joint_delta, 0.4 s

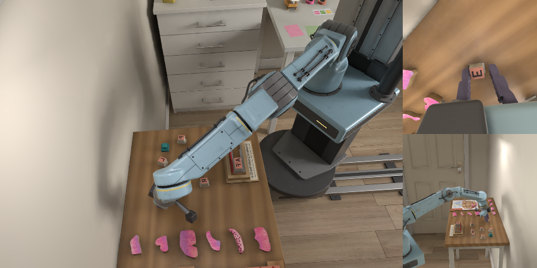R joints -17 76 -28 41 -8 67 46, 796 51 23, 17 -29 -94, -85 -53 0, 32. Torso joints 524. Base. Camera 875 426 809, -33 -52 -79, -81 58 -4

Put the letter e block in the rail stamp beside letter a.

R500500500500500500500468 B500500500
